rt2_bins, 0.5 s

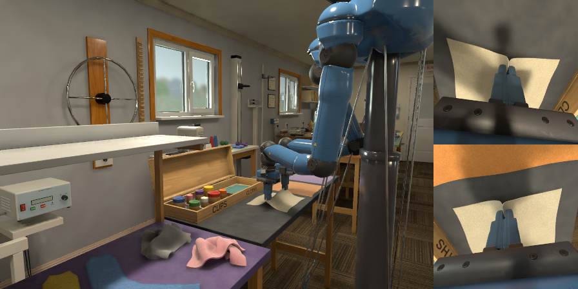R 237 -261 46, 0 0 -100, -93 37 0, 2. L 313 -74 45, 0 0 -100, 93 -37 1, 2. Base. Camera 236 1239 441, 23 -97 -12, -97 -23 -1

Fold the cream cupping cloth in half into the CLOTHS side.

0 131 127 157 128 129 129 255 131 127 157 129 128 128 255 128 128 128
